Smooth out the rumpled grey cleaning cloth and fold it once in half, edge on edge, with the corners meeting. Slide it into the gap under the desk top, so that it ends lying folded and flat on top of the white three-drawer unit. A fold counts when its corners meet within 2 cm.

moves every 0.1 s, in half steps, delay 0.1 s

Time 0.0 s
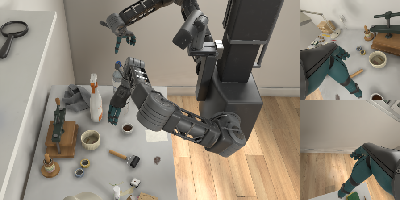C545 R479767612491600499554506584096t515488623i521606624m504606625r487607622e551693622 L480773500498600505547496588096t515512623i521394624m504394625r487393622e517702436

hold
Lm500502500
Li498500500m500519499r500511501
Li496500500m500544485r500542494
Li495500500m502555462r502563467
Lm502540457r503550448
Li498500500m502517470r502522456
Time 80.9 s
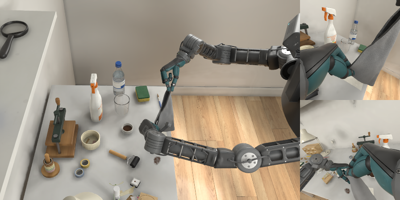C545 R535744511502564423400500498000t515540625i517552626m506545563r490543556e611767601 L524788489543571556579500438000t515461625i516448626m506455563r490457555e609765431

R489510495502504501500 L498486464507468498500
R490510493500506500500 L498486464507466498500
R489512495500506500500 L498486464507466498500
R489512495500506500500 L500486465507468498500
R487512494500506500500 L498484464507468498500
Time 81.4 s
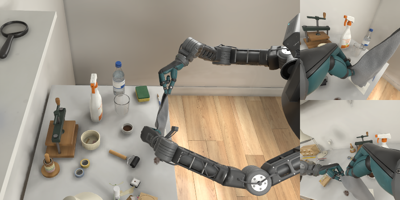C545 R532747510498565424400500502000t515540625i517552626m506545563r490543556e611767599 L522784481526567570593502464000t514460625i516448626m506455563r490457555e618774414

R487510494502506501500 L498484464507466498500
R487510494502506501500 L498486464507466498500
R489510495500506500500 L498486466505466497500
R489512495500506500500 L498484466504466499500
R486514492500506500500 L498482464504468499500
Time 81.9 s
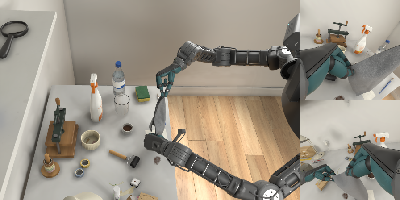C545 R528750508494565425400500508000t515540625i517552626m506545563r490543556e610768597 L521780472504563578600501495000t514460625i517448626m506455563r490457555e626777402

R483516487500508500500 L497478460504470499500
R480522482502510501500 L495470453501472498500
R478526477502512501500 L494464448497474497500
R473530471502514501500 L493458446494476498500e509470471
R471534471502516501500 L494458444492476498500
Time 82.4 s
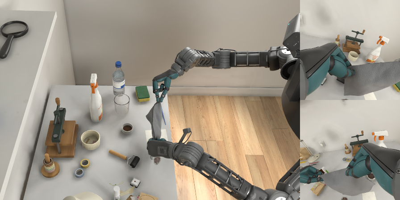C545 R523755504487566426401500517000t514540625i517552626m506545563r490543556e608769591 L520772459484562576598500521000t514460625i517448626m506455563r490457555e631773394

R475530472500514500500 L493460446492478498500
R480526475500512500500i508462477 L494466457494482498500
R484520485502508501500 L496474470496488499500
R488512490502506501500 L497484480496492499500
R495506496 L499492489
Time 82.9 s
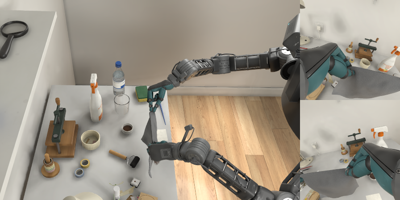C545 R517763498480567428404500527000t514540625i517552626m506545563r490543556e607770585 L518763448473566570593500537000t514460625i517448626m506455563r490457555e631768391

hold
hold
R500500500
hold
hold
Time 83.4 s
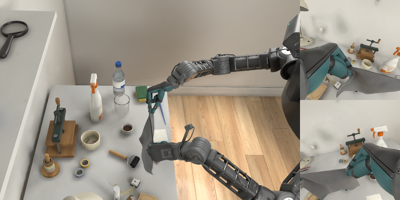C545 R516763497479567429404500528000t514540625i517552626m506545563r490543556e607770584 L518763447472567569593500537000t514460625i517448626m506455563r490457555e631767391

hold
hold
hold
hold
hold
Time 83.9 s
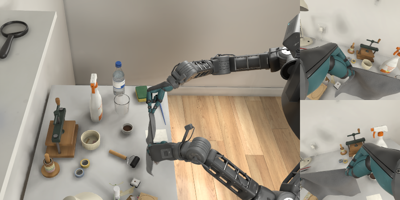C545 R516763497479567429404500528000t514540625i517552626m506545563r490543556e607770584 L518763447472567569593500537000t514460625i517448626m506455563r490457555e631767391

hold
hold
hold
hold
hold
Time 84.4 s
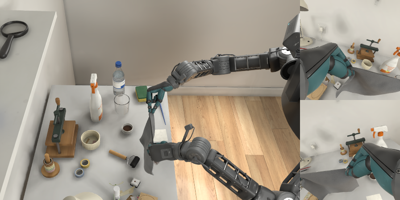C545 R516763497479567429404500528000t514540625i517552626m506545563r490543556e607770584 L518763447472567569593500537000t514460625i517448626m506455563r490457555e631767391

hold
hold
hold
hold
hold
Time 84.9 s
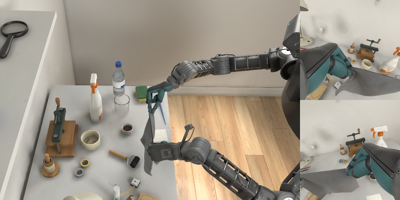C545 R516763497479567429404500528000t514540625i517552626m506545563r490543556e607770584 L518763447472567569593500537000t514460625i517448626m506455563r490457555e631767391

hold
hold
hold
hold
hold
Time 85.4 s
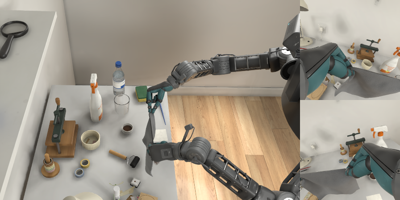C545 R516763497479567429404500528000t514540625i517552626m506545563r490543556e607770584 L518763447472567569593500537000t514460625i517448626m506455563r490457555e631767391

hold
hold
hold
hold
hold
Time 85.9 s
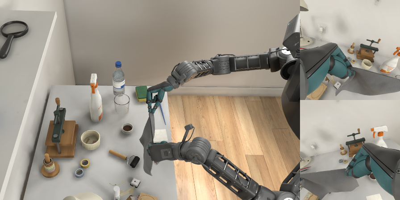C545 R516763497479567429404500528000t514540625i517552626m506545563r490543556e607770584 L518763447472567569593500537000t514460625i517448626m506455563r490457555e631767391

hold
hold
hold
hold
hold
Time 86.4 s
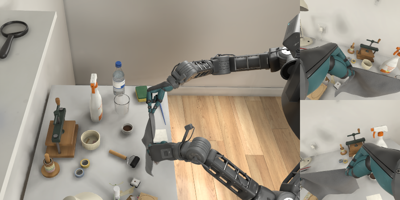C545 R516763497479567429404500528000t514540625i517552626m506545563r490543556e607770584 L518763447472567569593500537000t514460625i517448626m506455563r490457555e631767391

hold
hold
hold
hold
hold
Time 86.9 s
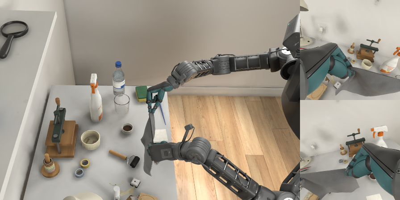C545 R516763497479567429404500528000t514540625i517552626m506545563r490543556e607770584 L518763447472567569593500537000t514460625i517448626m506455563r490457555e631767391

hold
hold
hold
hold
hold
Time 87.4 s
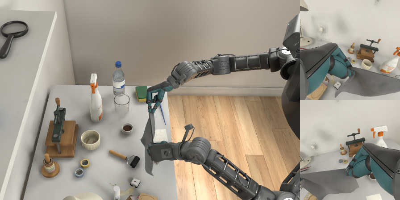C545 R516763497479567429404500528000t514540625i517552626m506545563r490543556e607770584 L518763447472567569593500537000t514460625i517448626m506455563r490457555e631767391

hold
hold
hold
hold
hold
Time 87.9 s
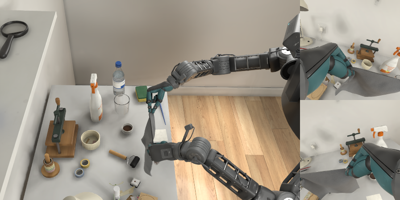C545 R516763497479567429404500528000t514540625i517552626m506545563r490543556e607770584 L518763447472567569593500537000t514460625i517448626m506455563r490457555e631767391

hold
hold
hold
hold
hold
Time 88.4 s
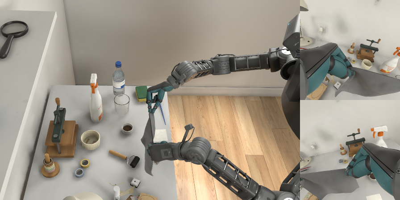C545 R516763497479567429404500528000t514540625i517552626m506545563r490543556e607770584 L518763447472567569593500537000t514460625i517448626m506455563r490457555e631767391

hold
hold
hold
hold
hold
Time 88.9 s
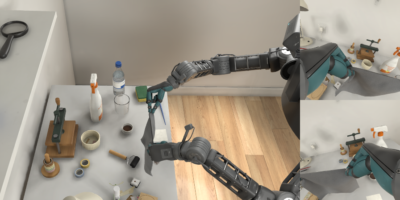C545 R516763497479567429404500528000t514540625i517552626m506545563r490543556e607770584 L518763447472567569593500537000t514460625i517448626m506455563r490457555e631767391

hold
hold
hold
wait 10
R494502500 L492502500
R485508500 L485508500
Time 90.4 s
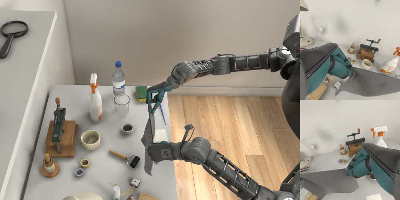C545 R516763497479567429404500528000t514540625i517552626m506545563r490543556e607770584 L518763447472567569593500537000t514460625i517448626m506455563r490457555e631767391

R482518499 L481520501
R485532500 L484532499
R496548501 L494546500
R506556500e513526512 L504556499
R522560502e519532520 L519562499
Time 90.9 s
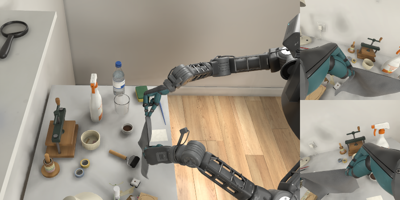C545 R513771497479567429404500527000t514540625i517552626m506545563r490543556e608774584 L514771447473567569593500537000t514460625i517448626m506455563r490457555e631771392

R535560502498500499500e524538526 L532562499
R546560501 L544558500
R551556503 L548556502
R553554503 L549554502
R553554503 L549554502
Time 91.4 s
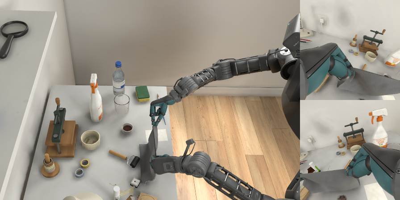C545 R524787498479567428404500528000t514540625i517552626m506545563r490543556e616785591 L524787447472567569593500538000t514460625i517448626m506455563r490457555e642777386

R551556503 L550554500502500501500
R552556501 L550554500e547506474
R551556503 L550556500500500500500e545502476
R551554503 L548556500
R551554503e535528523 L549556502
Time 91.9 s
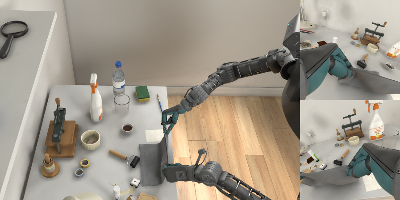C545 R538802498479567429404500528000t514540625i517552626m506545563r490543556e626795597 L537802448472567569593500538000t514460625i517448626m506455563r490457555e655780380

R554554501e536526521 L549554502
R554554501e538526520 L552554501
R554552501 L552552501
R549546502 L548546500
R541538504 L541538502
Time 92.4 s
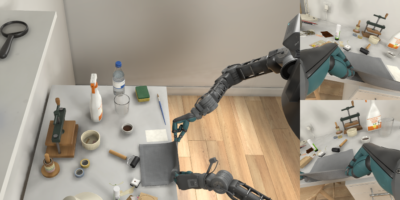C545 R552816499480567429404500527000t514540625i517552626m506545563r490543556e636802602 L551816448472567569593500537000t514460625i517448626m506455563r490457555e666781376

R529526502 L531526501
R518518501 L518516501
R508508500 L509508498
R502502501
hold
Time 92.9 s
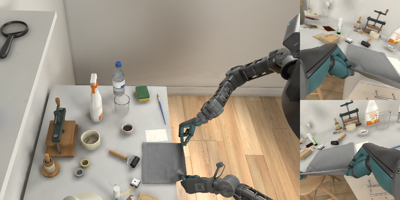C545 R558822499480567429404500527000t514540625i517552626m506545563r490543556e639804603 L557822448472567569593500537000t514460625i517448626m506455563r490457555e670781376

hold
hold
hold
R498500501
hold
hold
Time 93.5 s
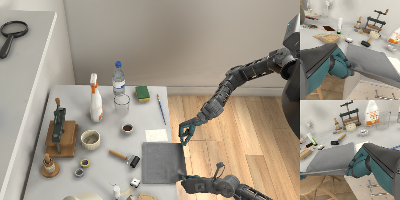C545 R558822499480567429404500527000t514540625i517552626m506545563r490543556e639804603 L557821448472567569593500537000t514460625i517448626m506455563r490457555e670781376

hold
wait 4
L500500500
hold
hold
hold
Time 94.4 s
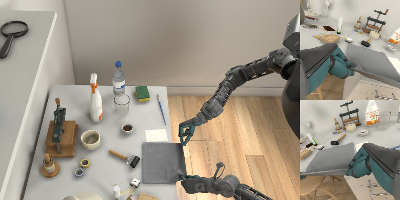C545 R558822499480567429404500527000t514540625i517552626m506545563r490543556e639804603 L557821448472567569593500537000t514460625i517448626m506455563r490457555e670781376

hold
hold
hold
hold
hold
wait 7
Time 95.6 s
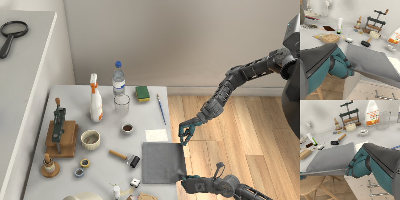C545 R558822499480567429404500527000t514540625i517552626m506545563r490543556e639804603 L557821448472567569593500537000t514460625i517448626m506455563r490457555e670781376

hold
Ri508462477
hold
hold
hold
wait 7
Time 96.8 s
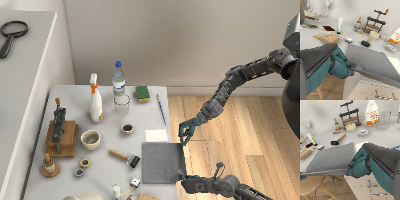C545 R558822499480567429404500527000t515540625i517552626m506545563r490543556e639804603 L557821448472567569593500537000t514460625i517448626m506455563r490457555e670781376

hold
hold
hold
hold
hold
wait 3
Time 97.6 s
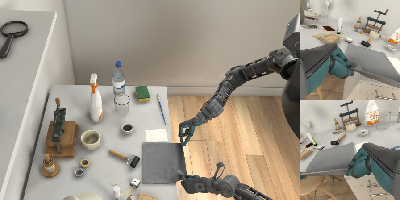C545 R558822499480567429404500527000t515540625i517552626m506545563r490543556e639804603 L557821448472567569593500537000t514460625i517448626m506455563r490457555e670781376

hold
hold
hold
hold
hold
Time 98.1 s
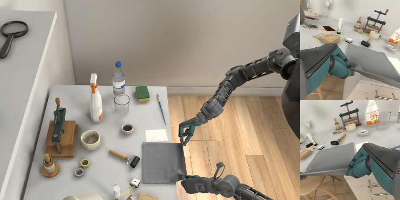C545 R558822499480567429404500527000t515540625i517552626m506545563r490543556e639804603 L557821448472567569593500537000t514460625i517448626m506455563r490457555e670781376

hold
hold
hold
hold
hold
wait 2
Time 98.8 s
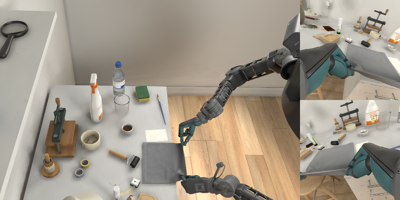C545 R558822499480567429404500527000t515540625i517552626m506545563r490543556e639804603 L557821448472567569593500537000t514460625i517448626m506455563r490457555e670781376

hold
hold
hold
hold
hold
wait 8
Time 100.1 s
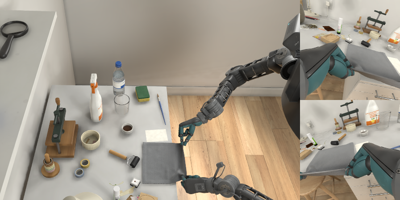C545 R558822499480567429404500527000t515540625i517552626m506545563r490543556e639804603 L557821448472567569593500537000t514460625i517448626m506455563r490457555e670781376

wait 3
Rt505537480i508463478 Li508536478
Rt504526487i505474486m500500502r500499502 Lt504475488i505525487m500501503r500501502
Rt501503496i500500498m500499506r500499505 Lt502497497i501500498m500501506r500501505
Rt500486499i498517500m500497509r500500507 Lt501514500i499484500m500502508r500502509
Rt500484500i498519500m500499509r500500507 Lt501517500i498482499m500501508r500502508
Rt500483501i498516500r500499505 Lt500517501i498483500m500500505r500501505
Rt500493501i500505500r500498503 Lt500507500i499494500
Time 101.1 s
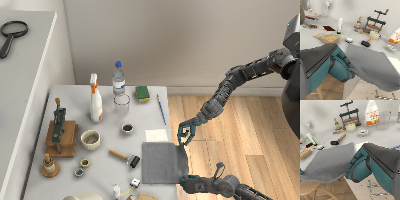C545 R558822499480567429404500527013t515527624i515568626m506543573r490542564e639804603 L557821448472567569593500537013t515473624i515433625m507457572r490460565e670781376

Rt500499500i500499500 Lt500501500m500499501r500500501
Rr500499501 Li500502500
Lt500499500
Lt500499500
hold
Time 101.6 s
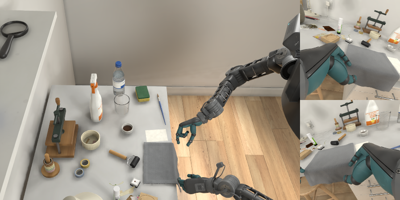C545 R558822499480567429404500527018t515524624i515570626m506543574r490540566e639804603 L557821448472567569593500537018t515476624i515430625m507456574r490460566e670781376

hold
R501492502 L501492498
R502484507 L502484494
R497474510 L498472491498502499500
R493468508502496499500e480478511 L492468491496506499500
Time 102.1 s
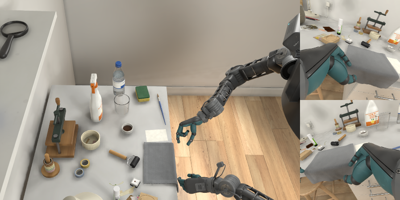C545 R558819500480567429404500527017t515524624i515570626m506543574r490540566e639803604 L557819447472567569593500537017t515476624i515430625m507456574r490460566e670779374

R480468503509492498500 L479468494492510498500
R466472496513488498500 L466474496488516497500
R450482485517482499500 L451482502484524497500
R442492479520478497500 L444492506480528496500
R440502476520480497500 L443500510480528496500
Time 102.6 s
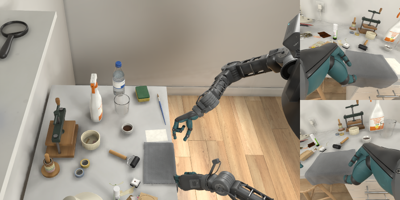C545 R550813499488575435401499517017t515524624i515570626m506543574r490540566e627794601 L549813446484574565597501523017t515476624i515430625m507456574r490460566e658776376

R446508478518482497500 L449506510482526497500
R459516484515486498500 L462516508486520498500
R472520490511490499500 L474522505490514499500
R485522494 L487522502
R495518496502498501500e497496497 L496518501498502499500
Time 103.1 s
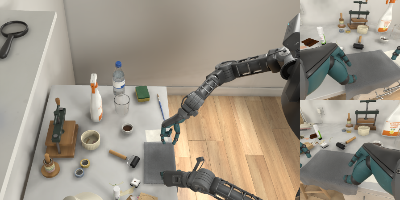C545 R539817495498583444400500503017t515524624i515570626m506543574r490540566e619789593 L539816448497582557600500504017t515476624i515430625m507456574r490460566e647778383

R500512500 L498512499498500499500
hold
hold
hold
hold
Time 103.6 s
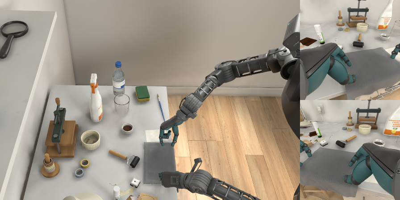C545 R538819495498583444400500503017t515524624i515570626m506543574r490540566e619788593 L539818448498583556600500504017t515476624i515430625m507456574r490460566e647779384

hold
R500502500 L500502500
R502506501 L502506501
R504510501 L502510499
R503514503 L502514499
R503518503 L502518499
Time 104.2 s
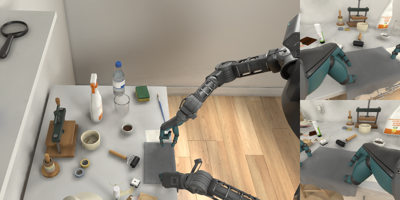C545 R539821495498583444400500503017t515524624i515570626m506543574r490540566e620789594 L539820448498583556600500504017t515476624i515430625m507456574r490460566e647779384

R503522503 L504520501
R503520503 L504520501
R503518505 L502516499
R501512502 L501512498500502500500
R503512503 L502512499
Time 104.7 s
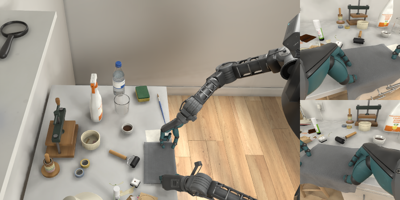C545 R539824496498583444400499503017t515524624i515569626m506543574r490540566e621791594 L539824448497583556600500504017t516476624i516431625m507456574r490460566e648780384

R503512503501502498500 L504512499t499495499i500504499m500500499r500500499
Lt499491498i501507498m500500497r500500497
hold
Ri499501500 Lm500500497r500500497
Rt499502501 Lt498499500i499501501m500500497r500500497
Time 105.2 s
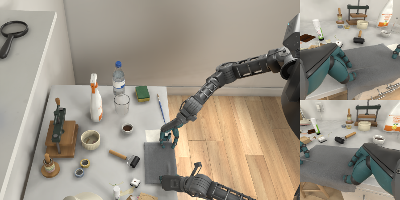C545 R539824496498583444400499503018t516523624i516569625m506543574r490540566e621791594 L539824448498583556600500504006t518468623i517438623m507456571r490460563e648781384

Ri499498500 Lt498499500i499501501m500500497
Rt499505500i499496500 Lt499489497i501511497m500500497r500500497
Rt499507499i500495500 Lt501475491i504523491m500500497r500499498
Rt499508499i500495500 Lt502471487i505526487m500500497r500499498
Rt499503499i500495500 Lt501476489i501523488r500499498
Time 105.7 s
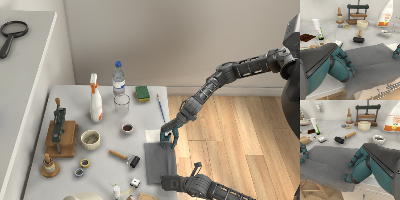C545 R539824496498583444400500503014t516525625i516565626m506543574r490540566e621791594 L539825448498583556600500504000t519460621i524445623m507456566r490459559e648781385

Ri500494500 Li497522488m500499498r500499498
Ri500494500 Lt503476489i503525487m500499498r500499498
Ri500494500 Lt504475488i505526486
Rt498502500i500494500 Li505527486r500499499
Ri500494500 Lt504475488
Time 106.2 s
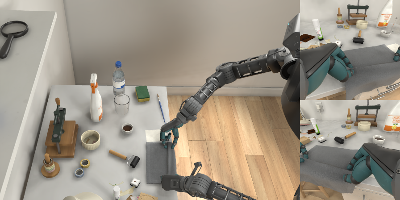C545 R539824496498583444400499503010t517525625i516557626m506543574r490540566e621791594 L539824448498583556600500503000t515459621i517444623m507455563r490457556e648781385

Ri501493499 Li505528486
Ri501493498 Lt504474487i505528485
Rt499506499
Rt500520495i503485494m500500498r500501498 Lt504473487i505529485
Rt501532488i505475486m500500497r500500497
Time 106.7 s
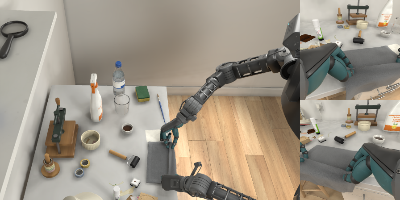C545 R540825496498583444400500503003t518527625i518546624m506543574r490540566e621791594 L539824448498583556600500504000t515459621i517444624m507455563r490457556e648781385

Rt500528490i504480489m500500497r500500497 Li505529484
Rt500528490i504480489m500500497r500500497 Lt504472486i505530483
Rt500529489i504479488m500500497r500500497 L504510499
Rt501531488i505477486m500500497r500500497
Rt501534487i505475485m500500497r500500497
Rt501535486i505474483m500500497r500501498
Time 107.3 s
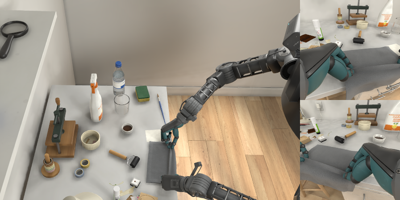C545 R540825496498583444400500503000t518529624i518545623m506544568r490540560e621791594 L539824448498583556600501504000t515459622i517444624m507455563r490457556e648781385

Rt501536486i506473483m500500497r500501498
Rt501537484i506471481m500501498
Rt502538483m500501498r500501498
Rt502539482i507469479
Rt502540482r500501499
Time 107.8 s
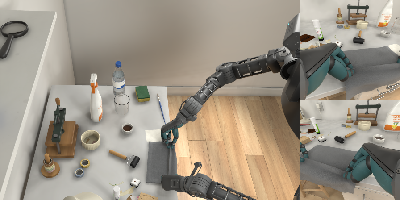C545 R540825496498583444400500503000t518530625i518545624m506544564r490542557e621791594 L539824448498583556600500504000t515459622i517444624m507455563r490457556e648781384

Rm500500499r500501499
hold
hold
hold
L504508499
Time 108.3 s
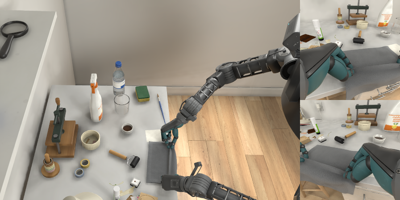C545 R540825496498583444400500503000t518530625i518545624m506545563r490543556e621791594 L539824448498583556600500504000t515459622i517444624m507455563r490457556e648781385

R503500503 L504500499
R503488503 L504490499
R501470502 L502470499
R498448501i507468478 L498450499500498500500t505471485e497478489
R495432503496502501500 L495434503504496501500e497476489
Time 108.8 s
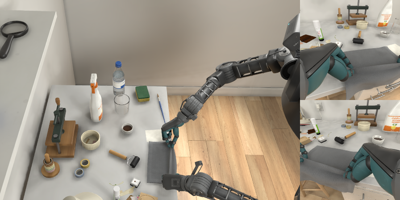C545 R540820496498583444400500504000t517531625i518546624m506545563r490543556e620789595 L540820448498583556600500504000t515459622i517444624m507455563r490457556e647778383

R493426508494504500500 L496426505506492500500e499478489
R492426514489506501500 L497424510510488501500e498480491
R489428516485508502500 L494428513514486502500
R489436517485510500500e497486516 L494436513516486503500
R489446516487510500500e496486513 L495446511514486502500
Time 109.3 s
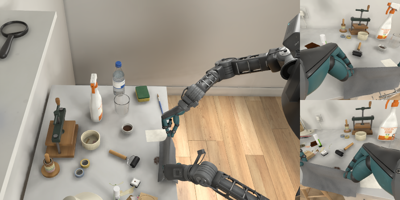C545 R538801499494577437400500509000t517531625i518546624m506545563r490543556e619785598 L538800450491577563599501514000t515459622i517444624m507455563r490457556e647774381

R490460512491506502500 L495460509510488501500
R496476507494504500500 L496474507506492500500
R497488503 L499488502
hold
R500500500 L500500500
